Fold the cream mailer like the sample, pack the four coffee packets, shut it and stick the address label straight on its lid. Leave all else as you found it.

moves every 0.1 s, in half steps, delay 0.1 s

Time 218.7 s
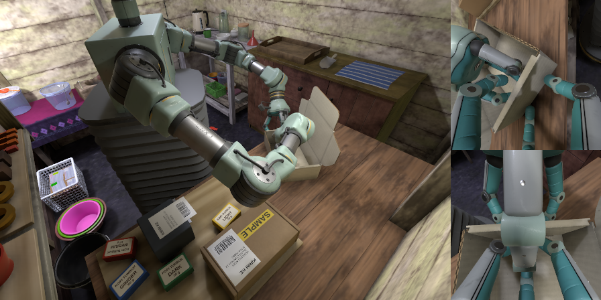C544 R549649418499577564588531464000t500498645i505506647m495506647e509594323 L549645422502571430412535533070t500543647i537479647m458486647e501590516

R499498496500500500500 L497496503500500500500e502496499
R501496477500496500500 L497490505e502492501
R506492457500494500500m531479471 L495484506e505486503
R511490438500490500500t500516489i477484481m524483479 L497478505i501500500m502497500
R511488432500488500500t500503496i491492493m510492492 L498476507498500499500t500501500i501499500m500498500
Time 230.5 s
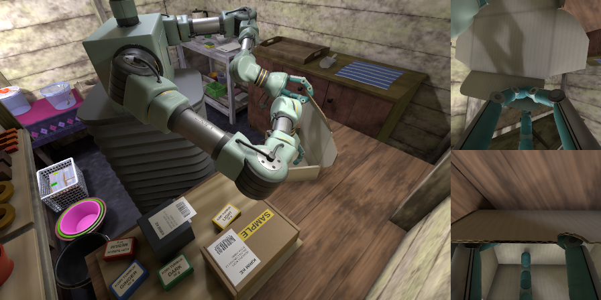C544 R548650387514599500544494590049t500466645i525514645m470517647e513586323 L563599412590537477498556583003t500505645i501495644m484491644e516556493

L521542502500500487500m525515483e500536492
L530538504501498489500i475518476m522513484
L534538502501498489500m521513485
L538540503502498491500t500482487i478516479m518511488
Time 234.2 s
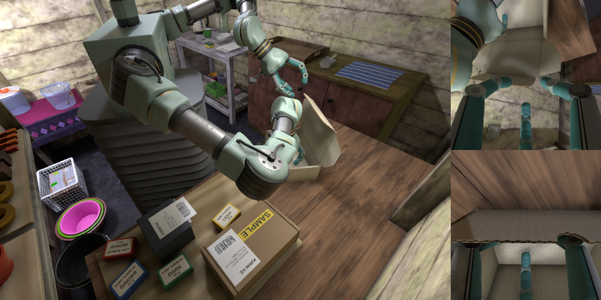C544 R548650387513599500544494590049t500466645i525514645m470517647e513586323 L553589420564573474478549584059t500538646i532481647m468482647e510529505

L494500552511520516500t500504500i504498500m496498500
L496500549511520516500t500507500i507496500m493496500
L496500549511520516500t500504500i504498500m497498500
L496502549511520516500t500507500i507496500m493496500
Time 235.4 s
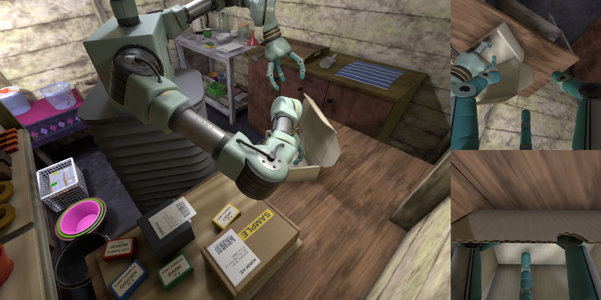C544 R548650387513599500544494590049t500466645i525514645m470517647e513586323 L553594442533590473498530595099t500558646i550471647m450471647e503531521

L517524535511520516500t500502500i503499500m497499500
L517524535511520516500t500508500i508496500m492496500
L517524535511520516500t500502500i502499500m498499500
L517526535511520516500t500509500i508495499m492495499
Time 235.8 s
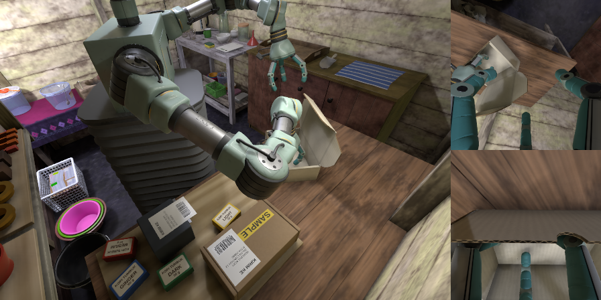C544 R548650387513599500544494590049t500466645i525514645m470517647e513586323 L555598448522594475506525597113t500565646i556468647m444468647e504535521

L518524534513520515500t500502500i502499499m498499499
L518526534513520515500t500509500i508495500m492495500
L517526535513520515500t500501500i501499500m499499500
L517526535511520516500t500509500i508495500m492495500
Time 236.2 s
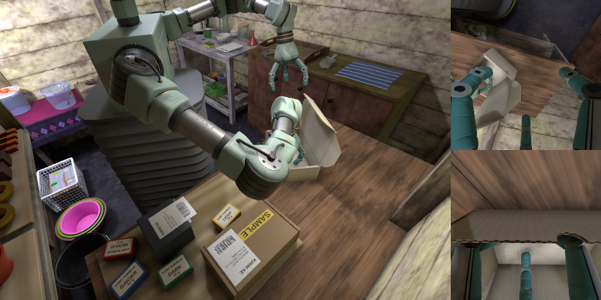C544 R548650387513599500544494590049t500466645i525514645m470517647e513586323 L558602453511597479515519597128t500572647i562464647m438464647e506538519

L516526533511518516500t500501500i501499500m499499500
L515534529511518516500t500506501i508495500m492495500
L513542523511520516500t500502500i501499500m499499500
L509554516511520516500t500510498i508495498m492495498
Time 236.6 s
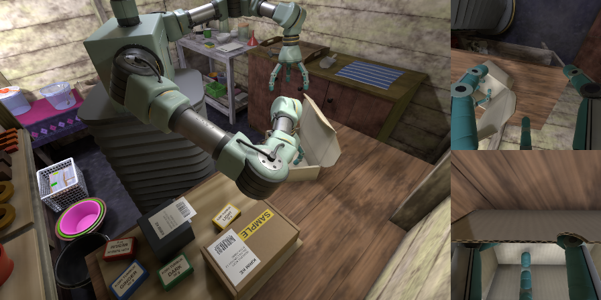C544 R548650387513599500544494590049t500466645i525514645m470517647e513586323 L560607458501599484524515596141t500577647i569460647m431460647e508542515

L505564509511520516500t500504499i502499500m498499500
L503570503513520515500t500511495i509495495m491495495
L502572501513518515500
L502554499509514510500
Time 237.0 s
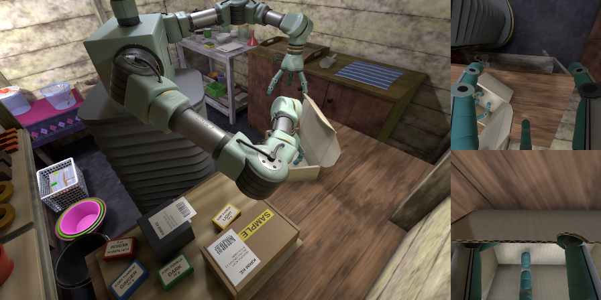C544 R548650387513599500544494590049t500466645i525514645m470517647e513586323 L560617460491599490533512594142t500586644i574457644m426457644e512549508

hold
hold
L498500501500500500500
hold
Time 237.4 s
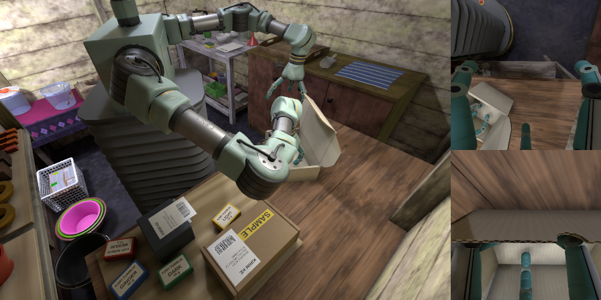C544 R548650387513599500544494590049t500466645i525514645m470517647e513586323 L561622460487599494537510592142t500591642i578455642m422455642e513551506

hold
L499498475
L496498451
L478496440e512490463
L459494447501500502500
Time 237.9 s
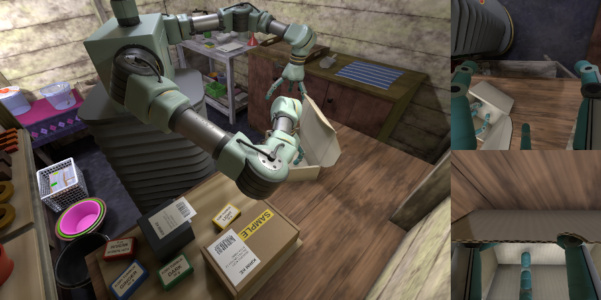C544 R548650387513599500544494590049t500466645i525513645m470517647e513586323 L560622456487599494537511592142t500591642i578455642m422455642e514551502

L441492461
L433492470
L435492465
L442490453
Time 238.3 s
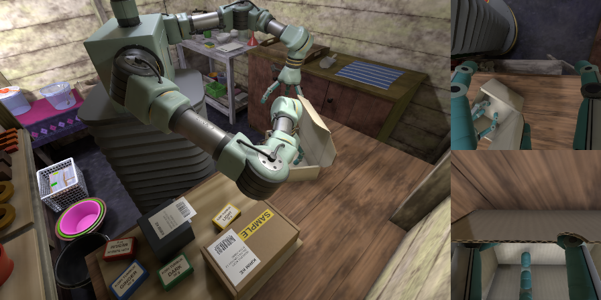C544 R548650387513599500544494590049t500466645i525514645m470517647e513586323 L552622450487599494536511593142t500591642i578455642m421456642e513548504

L460490437
L476492426m502496500
L502494422m501495500
L522496425
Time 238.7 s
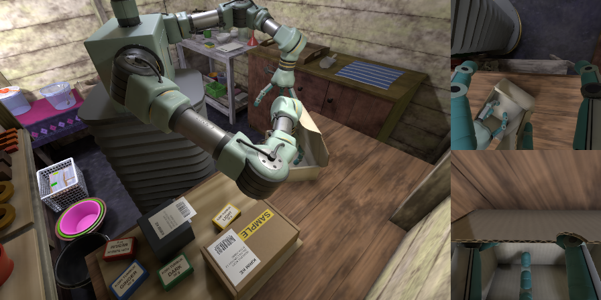C544 R548650387513599500544494590049t500465645i525513645m470517647e513586323 L546620441487599494535510593142t500591642i578455642m424462644e514546499

L541500434m496490497
L551504447m494489495
L558506462m494489495
L555508475m492490494
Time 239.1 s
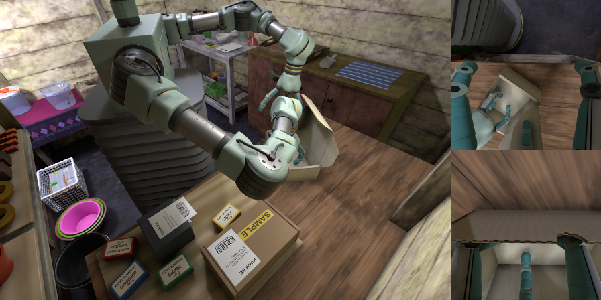C544 R548650387514599500544494590049t500466645i525514645m470517647e513586323 L552620431486599494536511593142t500591642i578455642m426456644e517549487

L542506487
Lm493496495
L511502501m491499495
L504500501
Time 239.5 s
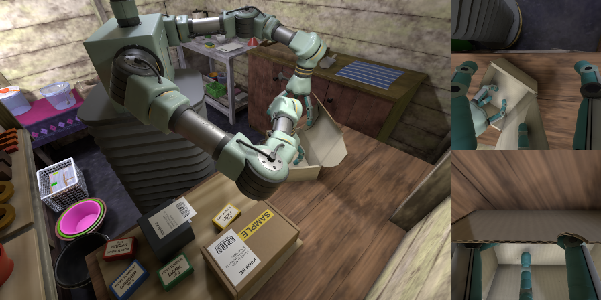C544 R548650387514599500544494590049t500466645i525514645m470517647e513586323 L558621429486599494537511592142t500591642i578455642m426449642e517551481

L504500501m490501495
Lm490501496
Lm489502496
Lm490500496
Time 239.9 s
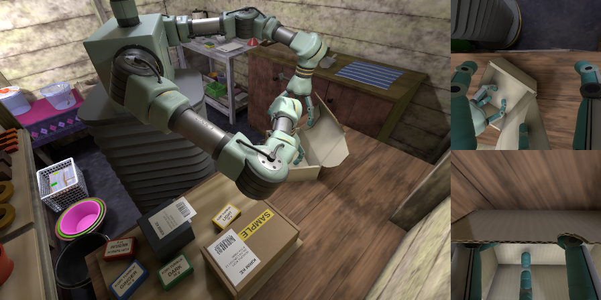C544 R548650387514599500544494590049t500466645i525514645m470517647e513586323 L558622429486599494538511592142t500591642i578455642m425451642e517552481

Lm490500496
L503498503m490501495
hold
L499498504m489502495
L472492512m489503496
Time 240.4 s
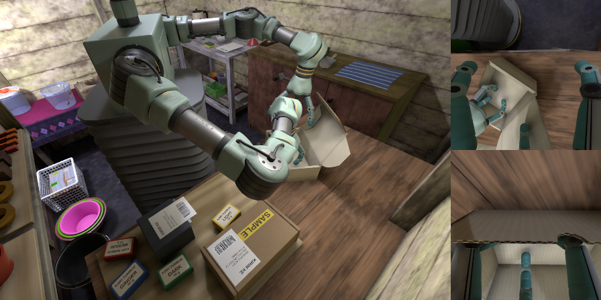C544 R548650387514599500544494590049t500466645i525514645m470517647e513586323 L558622429486599494538511592142t500591642i578455642m423452641e517552481

L441488526m489503496e494466564
L426486551m491503496e489462595
L427490576m495503498
L449496596m499502500
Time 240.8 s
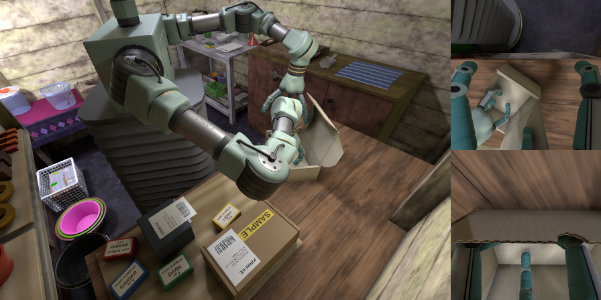C544 R548650387513599500544494590049t500466645i525514645m470517647e513586323 L549620434487599494537511592142t500591642i578455642m414455638e516547493

L472500604m500502501
L490500580m506500503
L497500547m508499503
hold
